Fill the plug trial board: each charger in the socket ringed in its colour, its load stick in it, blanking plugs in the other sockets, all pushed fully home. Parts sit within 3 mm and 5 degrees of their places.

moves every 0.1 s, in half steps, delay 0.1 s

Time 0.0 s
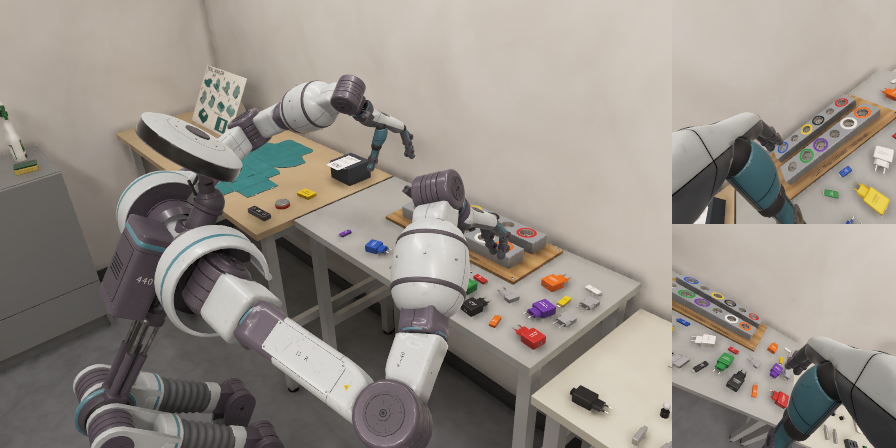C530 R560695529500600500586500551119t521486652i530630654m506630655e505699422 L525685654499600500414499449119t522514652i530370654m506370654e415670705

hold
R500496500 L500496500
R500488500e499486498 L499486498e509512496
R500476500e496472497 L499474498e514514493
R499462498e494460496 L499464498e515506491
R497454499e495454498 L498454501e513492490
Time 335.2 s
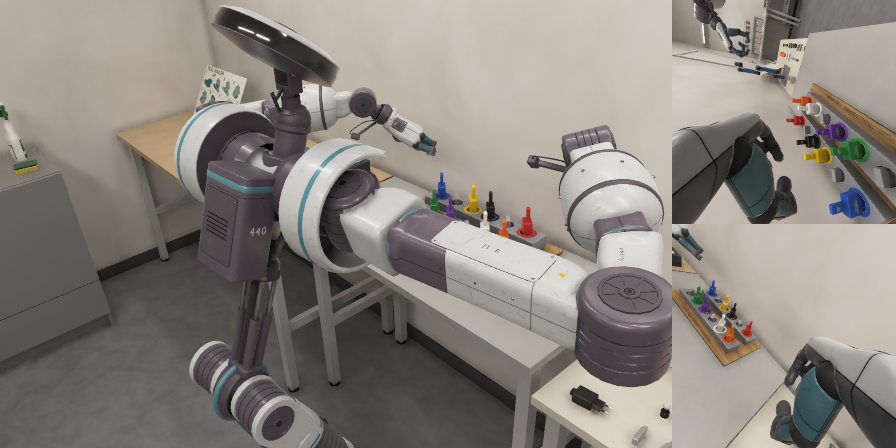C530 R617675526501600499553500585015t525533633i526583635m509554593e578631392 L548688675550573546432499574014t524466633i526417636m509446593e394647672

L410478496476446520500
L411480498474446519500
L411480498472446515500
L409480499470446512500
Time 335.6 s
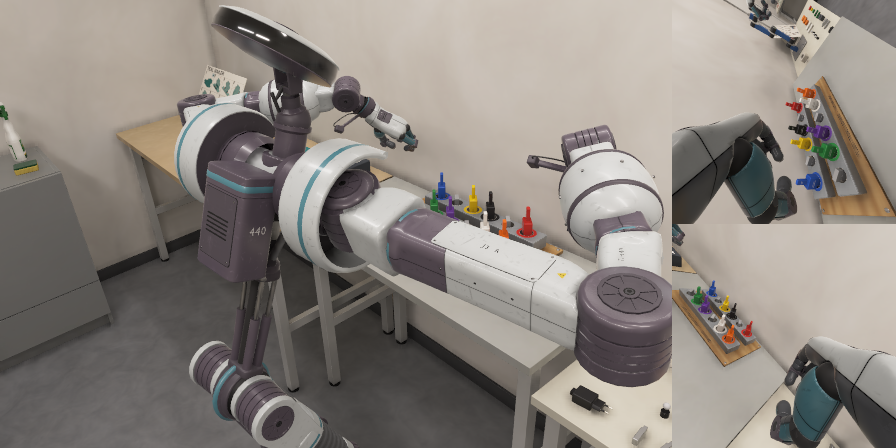C530 R617675526501600499553500585015t525533633i526583635m509554593e578631392 L531684674525585547412500548014t524466633i526417636m509446593e386643670

L409482499469446510500e441470479
L407482499468446508500e437468474
L407482499469446505500
L408482501469446504500
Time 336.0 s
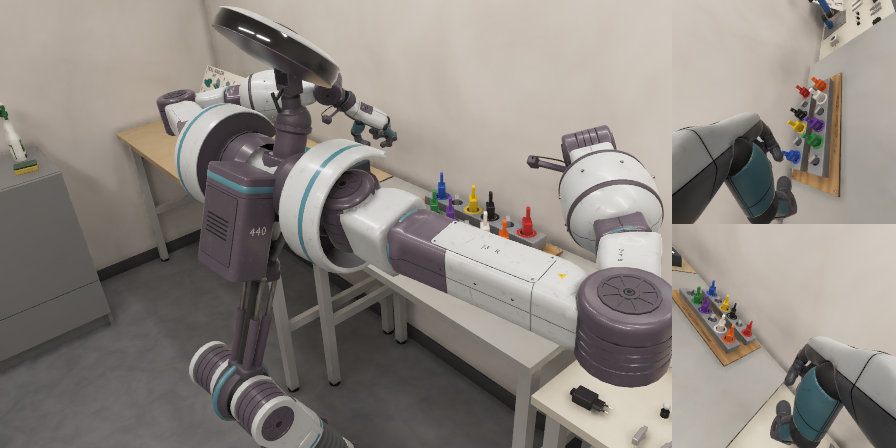C530 R617675527501600499553500585015t525533633i526583635m509554593e578631392 L509680674503595531400501507014t524466633i526417636m509446593e369635664

L408486501470446501500
L410484502471450498500
L414486500473454495500
L428488501477460493500
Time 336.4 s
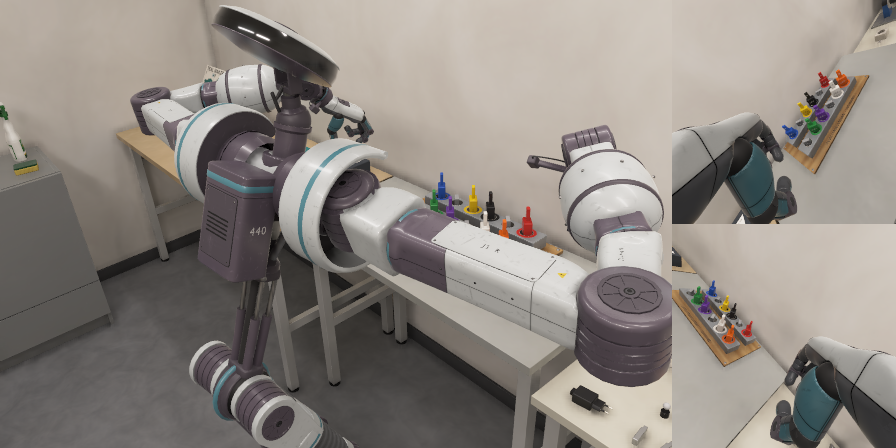C530 R617675527501600499553500585015t525533633i526583635m509554593e578631392 L491677673497599511404500472014t524466633i526417636m509446593e354630655

L441490501482468495500
L458492500487476495500
L474496501492484497500
L487500500495492498500
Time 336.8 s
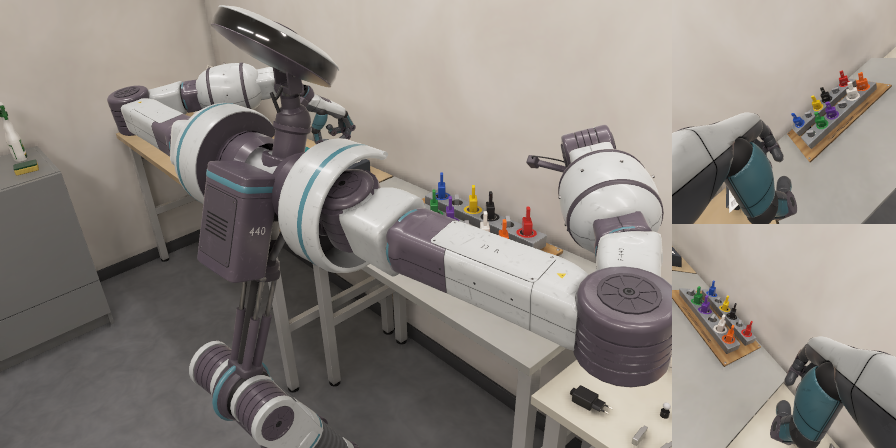C530 R617675526501600499553500585015t525533633i526583635m509554593e578631392 L482676672500600501411500455014t524466633i526417636m509446593e346627648

hold
L498500501
hold
hold
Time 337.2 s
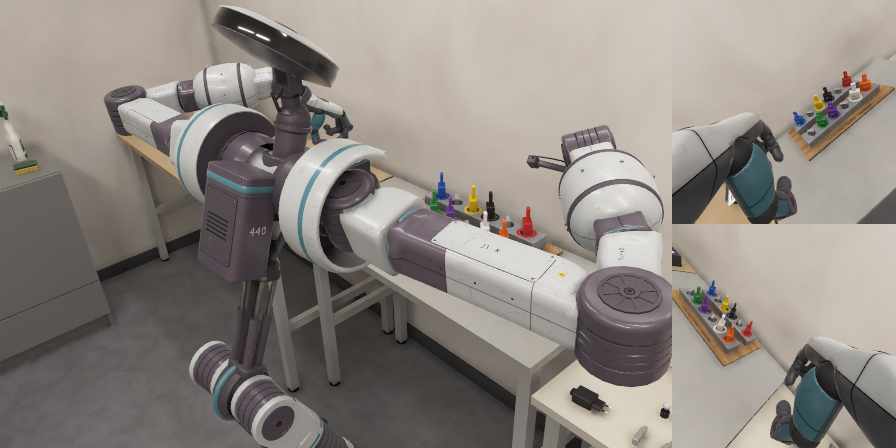C530 R617675527501600499553500584015t525533633i526583635m509554593e578631392 L481676672500600500412500453014t524466633i526417636m509446593e344626647

hold
hold
hold
hold
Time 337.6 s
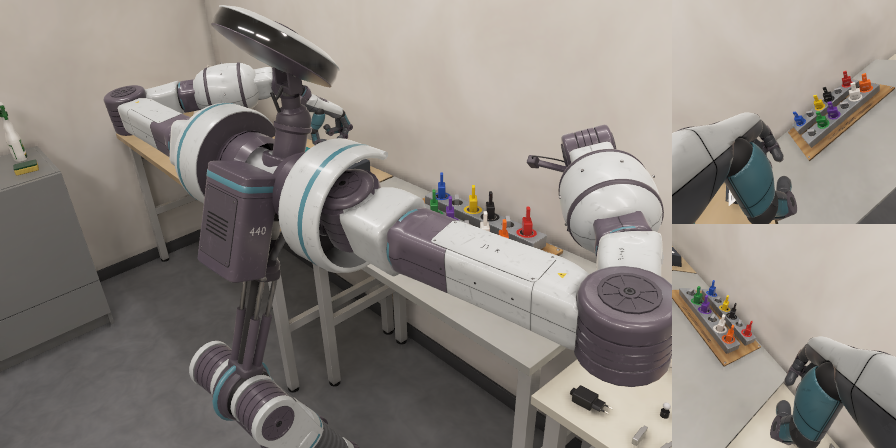C530 R617675526501600499553500585015t525533633i526583635m509554593e578631392 L481676672500600500411500453014t524466633i526417636m509446593e344626647

hold
hold
hold
hold
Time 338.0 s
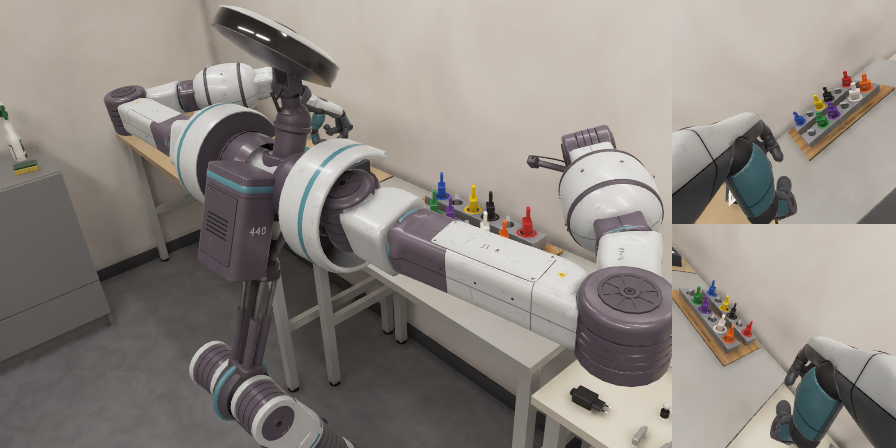C530 R617675527501600499553500585015t525533633i526583635m509554593e578631392 L481676672500600500411500453014t524466633i526417636m509446593e344626647

done
